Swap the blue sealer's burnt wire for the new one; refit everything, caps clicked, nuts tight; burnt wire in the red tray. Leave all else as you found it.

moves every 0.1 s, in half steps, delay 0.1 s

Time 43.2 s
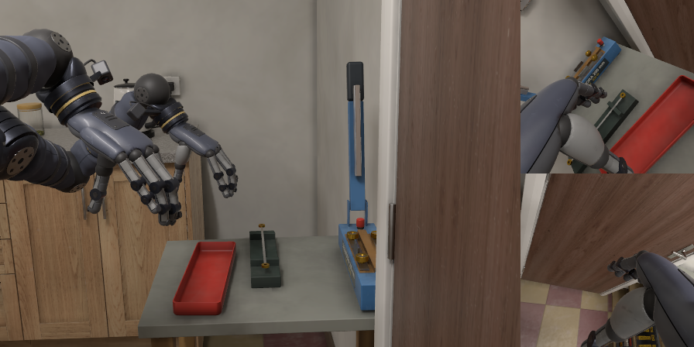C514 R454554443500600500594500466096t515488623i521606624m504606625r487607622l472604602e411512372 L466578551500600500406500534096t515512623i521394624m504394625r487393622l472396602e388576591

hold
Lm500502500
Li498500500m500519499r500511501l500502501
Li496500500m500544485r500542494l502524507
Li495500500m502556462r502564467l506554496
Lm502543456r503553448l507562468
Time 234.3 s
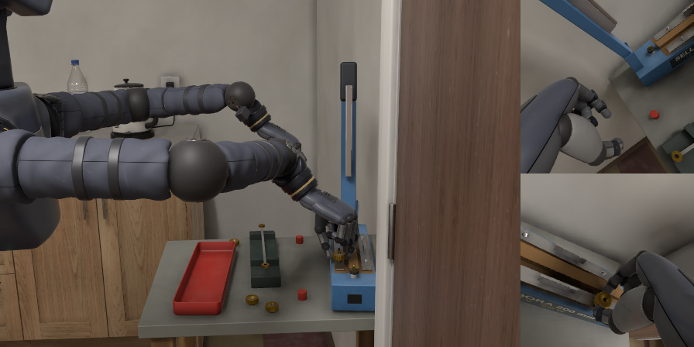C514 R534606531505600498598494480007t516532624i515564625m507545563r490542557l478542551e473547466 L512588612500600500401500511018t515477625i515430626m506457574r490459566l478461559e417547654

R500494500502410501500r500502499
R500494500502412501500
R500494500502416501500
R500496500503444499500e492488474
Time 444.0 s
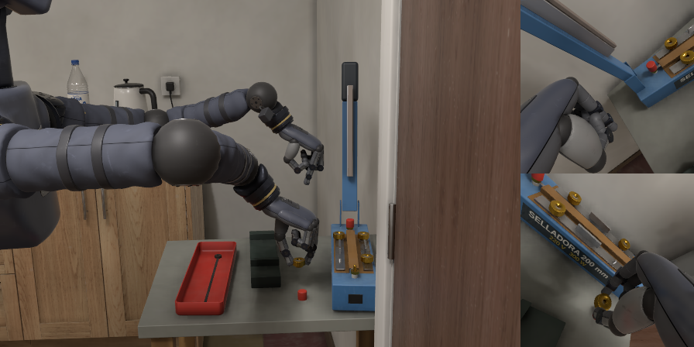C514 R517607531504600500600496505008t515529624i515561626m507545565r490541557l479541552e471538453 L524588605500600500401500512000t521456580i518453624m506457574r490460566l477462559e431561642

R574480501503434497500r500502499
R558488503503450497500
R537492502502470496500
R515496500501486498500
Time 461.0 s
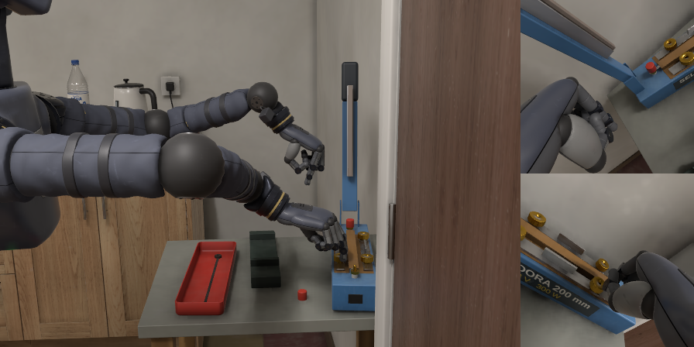C514 R528607527531595496594469488000t527577598i514573626m506544574r490540565l479539560e472544457 L525588604500600500401500512000t521456580i518453624m506457574r490460566l477462559e431561642

hold
hold
R488500508
R479500517
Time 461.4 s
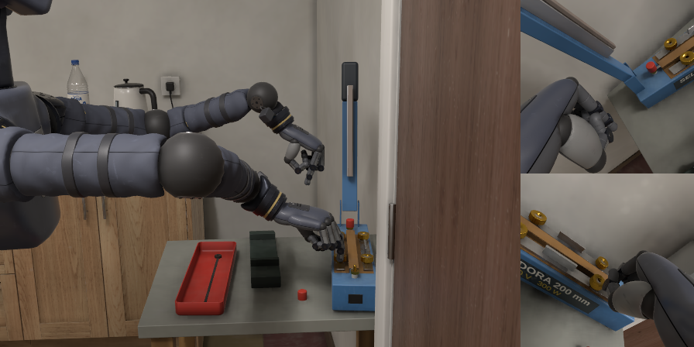C514 R527607528531595496594469488000t527577598i514573626m506544574r490540565l479539560e472544457 L525588604500600500401500512000t521456580i518453624m506457574r490460566l477462559e431561642

R482500525 L499500502
R493500530
R504502535
R514502531
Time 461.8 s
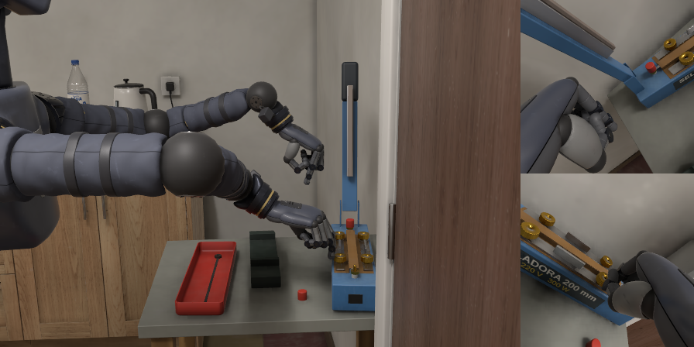C514 R524607531531595496594469488000t527576598i514571626m506543574r490540565l479539560e473544460 L524588604500600500401500512000t521456580i518453624m506457574r490460566l477462559e431561642

R523502517
R527500504
R524498491
R521498483
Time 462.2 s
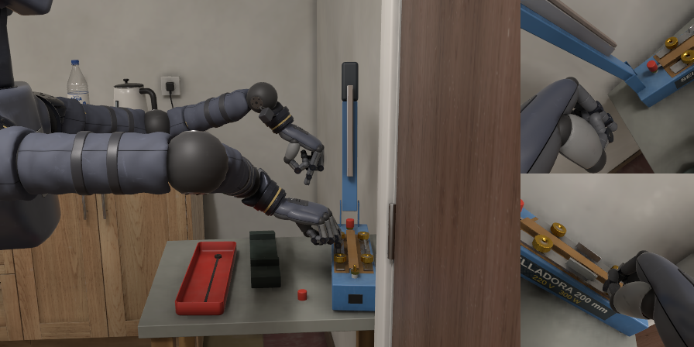C514 R528608536530595496594469489000t527576598i514572626m506543574r490540565l479539560e473545465 L525588605500600500401500512000t521456580i518453624m506457574r490460566l477462559e431561642

R514500475
R506500468
R495500463
R482500467
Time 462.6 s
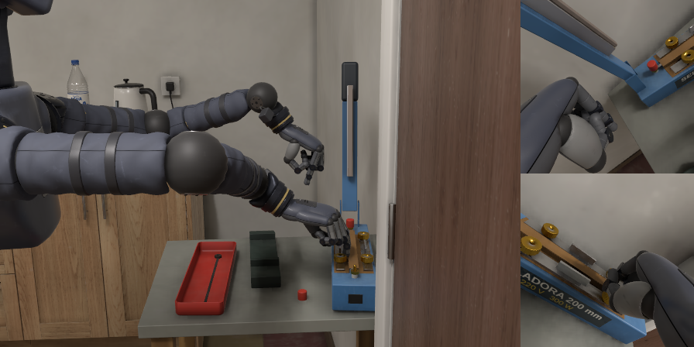C514 R531608533531595496595469489000t527577598i515574626m506544574r490540565l479539560e473544462 L525589605500600500401500512000t521456580i518453624m506457574r490460566l477462559e431561642

R471500482
R469498496
R480494500
R492492494
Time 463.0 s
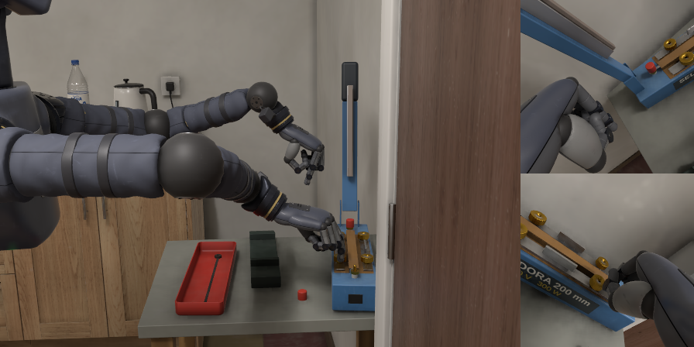C514 R527607528531595496594469488000t527577598i514573626m506544574r490540565l479539560e472544457 L525588604500600500401500512000t521456580i518453624m506457574r490460566l477462559e431561642

R497482492
R500474496
R505472498
R508478497
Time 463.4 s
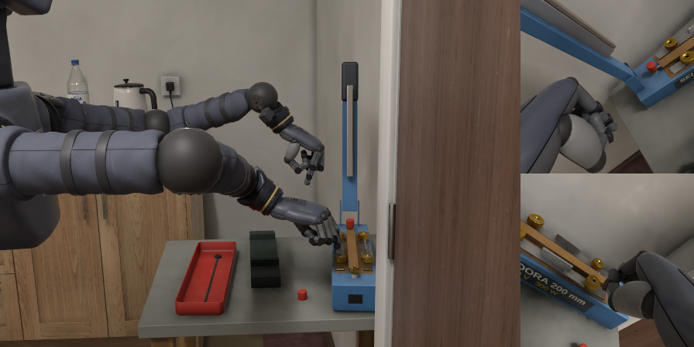C514 R526604527531595496594469488000t527577598i514573626m506543574r490540565l479539560e472541456 L525588605500600500401500512000t521456580i518453624m506457574r490460566l477462559e431561642

R506488496
hold
hold
hold
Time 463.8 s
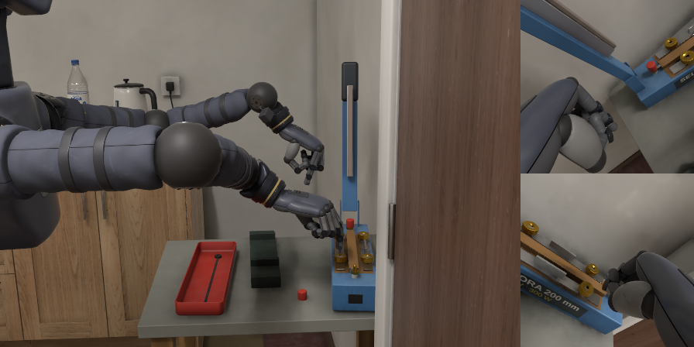C514 R527601526531595496594469489000t527577598i514573626m506543574r490540565l479539560e472540455 L525588605500600500401500512000t521456580i518453624m506457574r490460566l477462559e431561642

R508500506498478508500t495484514r500500501
R520500509496454518500t489452526
R528498511495436524500t490455525i501497500
R529496513494426528500t492462515i500499500
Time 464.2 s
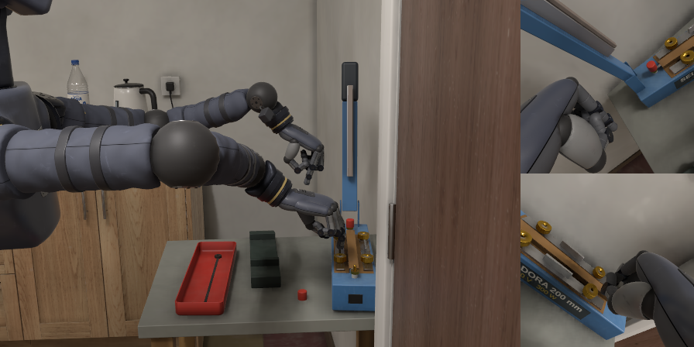C514 R528601528526596498596474500000t526572602i514571626m506543574r490540566l479539560e471538451 L525588605500600500401500512000t521456580i518453624m506457574r490460566l477462559e431561642

R529494513496432522500t496482504
R525492512499448517500e501488507
R515496507500470509500
hold
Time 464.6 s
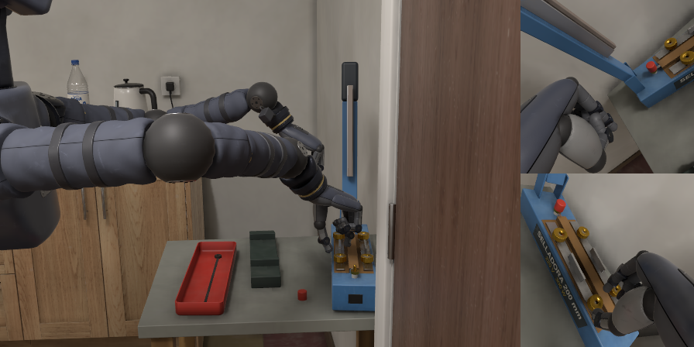C514 R534601531506600503586494551015t516526625i515569626m506543574r490540566l479539560e470535449 L525588605500600500401500512000t521456580i518453624m506457574r490460566l477462559e431561642

hold
R498500499
R500512500
R500524500
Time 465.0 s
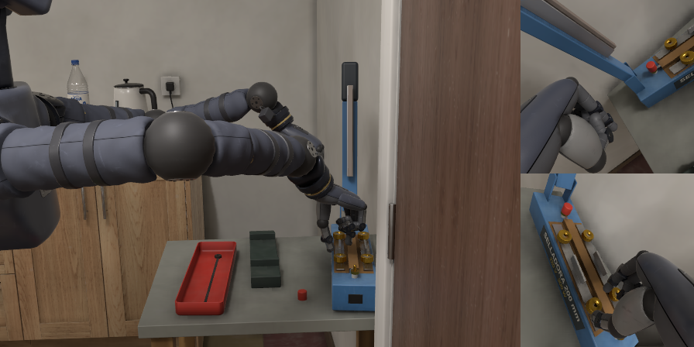C514 R534600531505600503584494555017t515525625i515569626m506543574r490540566l479539560e470535449 L525588605500600500401500512000t521456580i518453624m506457574r490460566l477462559e431561642

R500526500t500501500
R500520500
R500512500
R498506499
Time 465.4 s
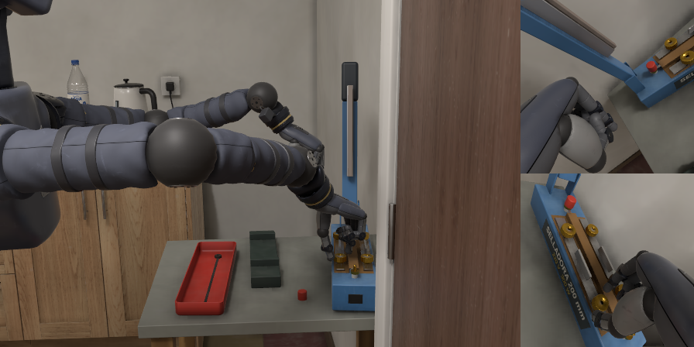C514 R534605531505600503584494555016t515525625i515569626m506543574r490540566l479539560e470538450 L525588605500600500401500512000t521456580i518453624m506457574r490460566l477462559e431561642

hold
R500502500
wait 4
Rt500505500i500494500
hold
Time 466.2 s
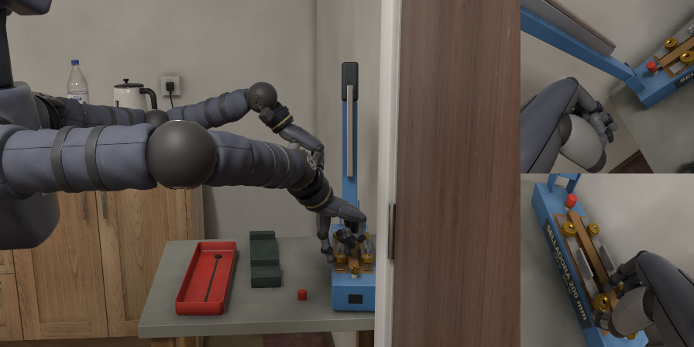C514 R534606531505600504584494554016t515526625i515569626m506543574r490540566l479539560e470538450 L525588605500600500401500512000t521456580i518453624m506457574r490460566l477462559e431561642

R501500498t500505500
R501500498t500501500
Rt500509497i501490497m500500499r500500498l500500499
Rt501518494i503481493m500500497r500500497l501500497
Rt502524491i505476490
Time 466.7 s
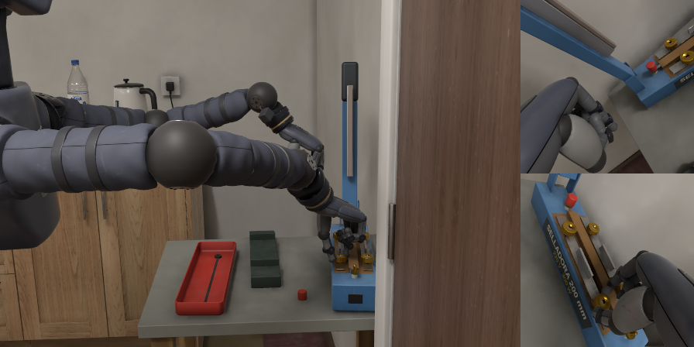C514 R534606531505600503584494555008t516530624i515563626m506544574r490540565l479539559e470538450 L525588605500600500401500512000t521456580i518453624m506457574r490460566l477462559e431561642

Rt501519493i503480492m500500497r500500497
Rt500512496i501488496m500500497r500500497l501500497
Rt501509498i498491497m500500497
R500500500499520502500t502511497i501489497m500500497r500500497e502510505
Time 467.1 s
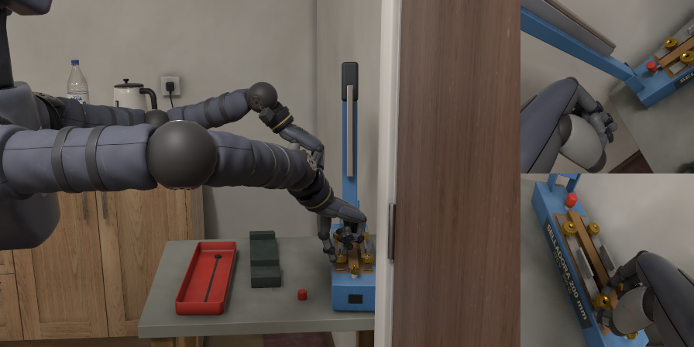C514 R534606531505600504584494555007t514530624i515562625m506544570r491540562l479539556e470538450 L525588605500600500401500512000t521456580i518453624m506457574r490460566l477462559e431561642

R498500499500554500500t503510497i501491497m500500497r500500497l500500498e505532513
R500500500500580500500m500500497l500500498
R500500500500592500500t504511497i502488496m500500497r499501497
R500498500498598499500t506514496i502486496m500500497l500501498
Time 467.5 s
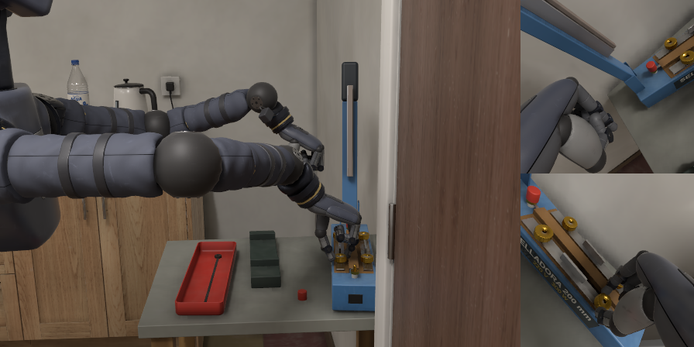C514 R534606531505600501599495513008t512530624i516562625m506544566r491540559l479539553e472542454 L525588605500600500401500512000t521456580i518453624m506457574r490460566l477462559e431562642

R500498500498600499500t508517495i502485495
R499500497498588499500t508520494i502483494m500501498r500501499
R497500492497552501500t504520493i502481492r500502499l500501499
R493500490t500516494i502479492
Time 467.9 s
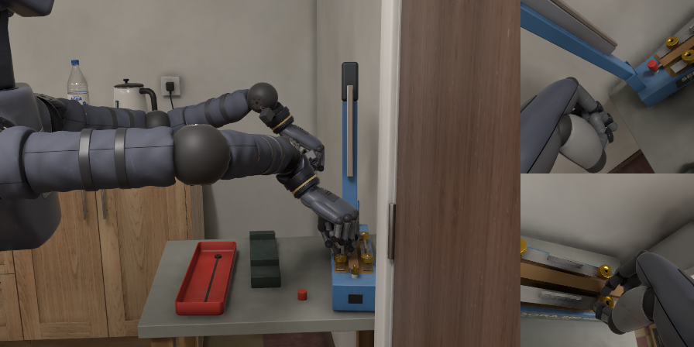C514 R535606533506600497586494450000t519538622i517560625m506544563r490541557l479540552e473543473 L525589606500600500401500512000t521456580i518453624m506457574r490460566l477462559e431561642

R492500488t498513495i503480492
Rt498514494l500501500
Rt499509496i502487495
R492498488t499502499i499497499l501500500
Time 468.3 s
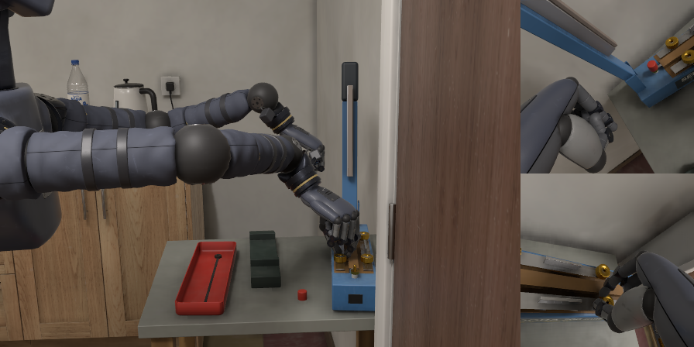C514 R535606532505600497585494447000t521539622i519559625m506545563r490542556l478541551e473544476 L525589605500600500401500512000t521456580i518453624m506457574r490460566l477462559e431561642

R494496489t498498500i497501500l500499500
Rt498497501i498502500
R493496490500488500500t498496500i499503499
R495500491500450500500t498496500i498503499
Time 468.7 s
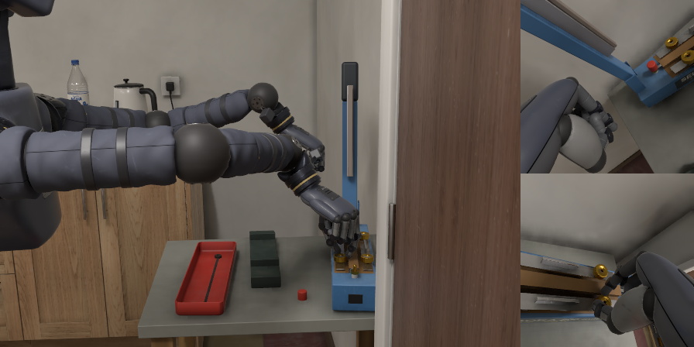C514 R535605532505600497585494448003t521536622i516563625m506545563r490542556l478541551e473543476 L525589605500600500401500512000t521456580i518453624m506457574r490460566l477462559e431561642

R498504495501414503500i499502499e497496406
R500504496501400503500t498497500 Le499494502
R501502498502400501500 L500500500
R498500499500404500500
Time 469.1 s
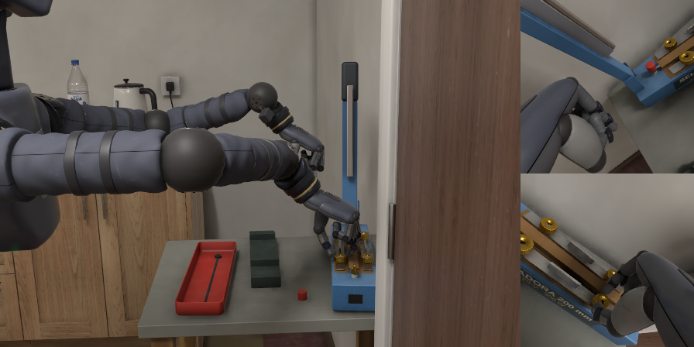C514 R534605531505600500600495506008t520532622i515565624m506545563r490542556l478541551e472542460 L525588605500600500401500512000t521456580i518453624m506457574r490460566l477462559e431561642

R498500499500412500500t498500501e488494450 Le500500500
R502502496503444499500e493490472 L503500499
R503502497t498501501i500499501
R501502498
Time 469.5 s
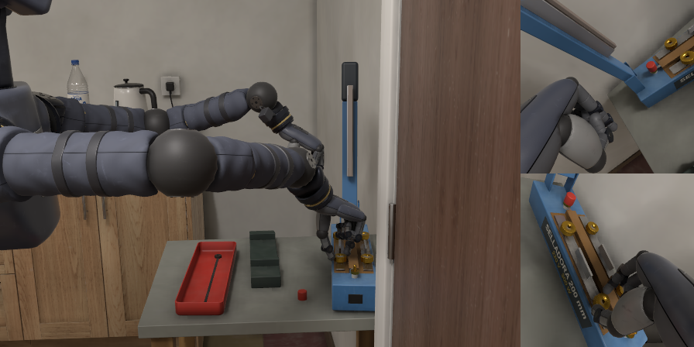C514 R534606531505600503584495554009t519531623i515566624m506545563r490542556l478541551e470541450 L525588605500600500401500512000t521456580i518453624m506457574r490460566l477462559e431561642

hold
R500502500t499503499
Ri501499499
Rt496499500i501498499m500499511r500498510l501498508
Rt497507499i501490498m500499510r500498508l501499507
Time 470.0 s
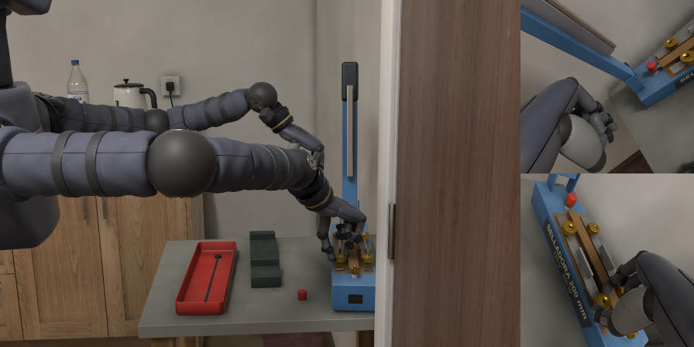C514 R534606531505600503584494554009t519531623i515566625m506545563r490542556l478541551e470541449 L525588605500600500401500512000t521456580i518453624m506457574r490460566l477462559e431561642

Rt498513497i502485496m500500505r500499504l501500503
Rt500509498i501491498m500500497r500500497l501501498
Rt500510497i501491497m500500497r500500497
Rt500509498i501492498m500500497r500500497l500501498
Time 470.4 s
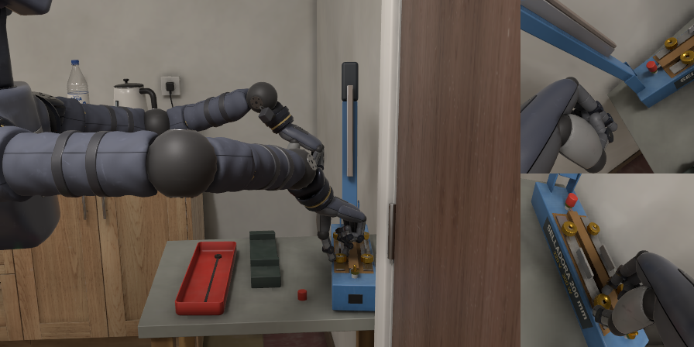C514 R534606531505600503584494554008t517531624i516564625m507544569r490541561l479540555e470541449 L525588605500600500401500512000t521456580i518453624m506457574r490460566l477462559e431561642

R501500498500504500500m500500497r500500497l500500498
R500502500500532500500t500510497i501491497e503518508
R500502500500566500500t501509498i501492498m500500497r500501497l500501498e508526526
R500500500500586500500t502510497i501490497m500501497l500501498
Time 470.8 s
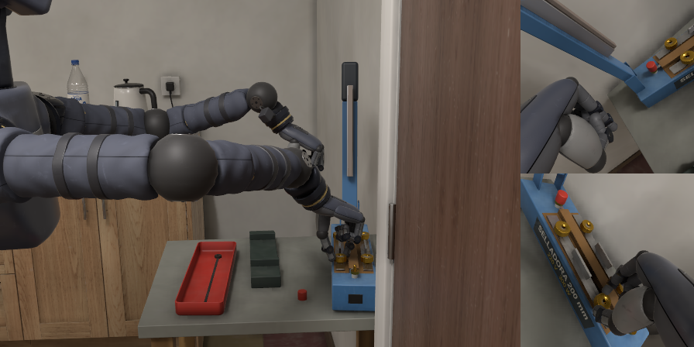C514 R534606531505600503592494539007t516531624i515564625m507544566r490541558l479540553e471542450 L525588605500600500401500512000t521456580i518453624m506457574r490460566l477462559e431561642

R501500503498596499500t503512496i502488497
R501500503498598499500t505515495i502486496r499501499l500501499
R502500501498600499500t508518494i502485495e505520599
R500500500500574500500t511521493i502483494r500501499
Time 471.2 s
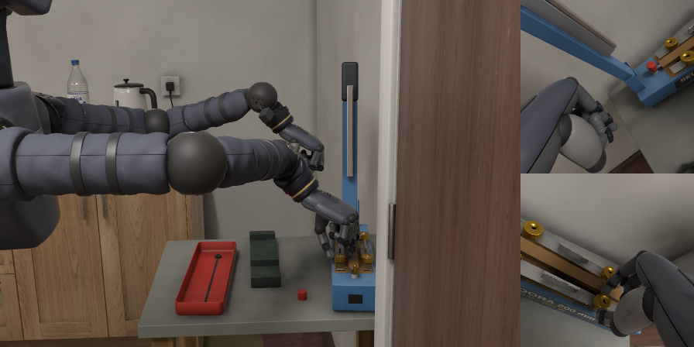C514 R535606531506600499595494469008t511531623i517563625m507545563r490542557l478542551e473544464 L525588605500600500401500512000t521456580i518453624m506457574r490460566l477462559e431561642

R498500499500534500500t511524491i502481493r500501499
Rt505520493i502480493
Ri502479492
Ri503480493
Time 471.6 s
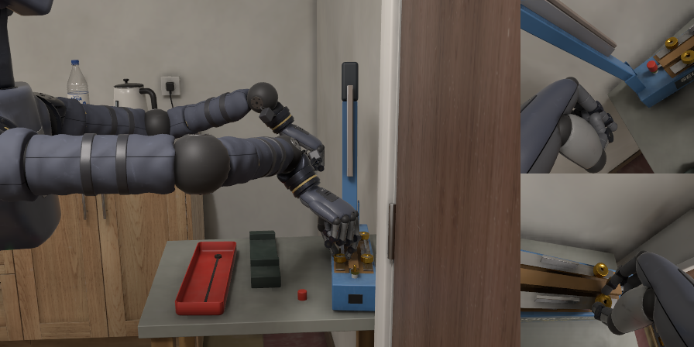C514 R535606532506600497585494447005t520534623i516563625m507545563r490543556l478542551e473547475 L525588605500600500401500512000t521456580i518453624m506457574r490460566l477462559e431561642

Rt501509497i502490497
R495498496t500500499i501500500
R498498495499472502500t500498500i500502500
R498498495499432502500t499497500i499503500
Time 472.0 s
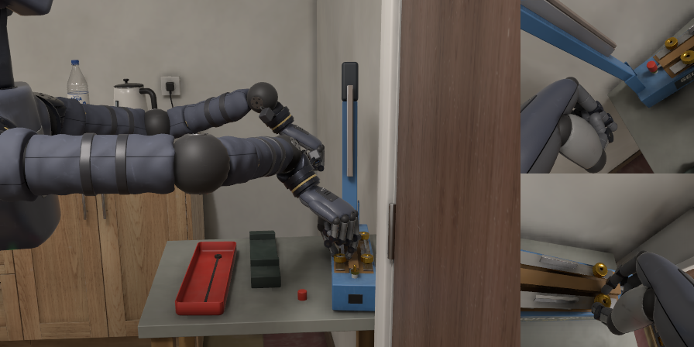C514 R535606532505600497586494449006t520533623i516565625m507545563r490543556l478542551e473547475 L525588605500600500401500512000t521456580i518453624m506457574r490460566l477462559e431561642

R498498495500408500500t499498500
R498498495502400501500
R499500497502400501500i500500499
R500500500503402499500i500499500
